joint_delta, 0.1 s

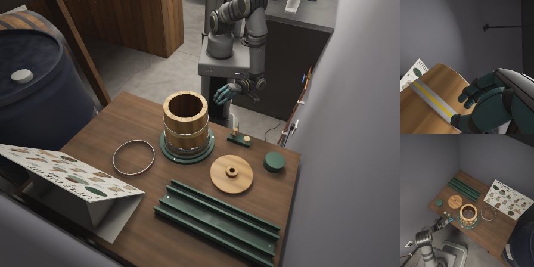R joints -28 47 8 122 81 -101 -13, 455 24 953, 55 -67 -50, 32 -38 87, 19, tips 13 24 105, 20 55 106, 5 55 106. Torso joints 576. Base. Camera 1113 24 1557, -62 -7 -78, -13 99 2

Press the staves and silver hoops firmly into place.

R497511488500489486513502t500498500i500502500m500502500 B500500500
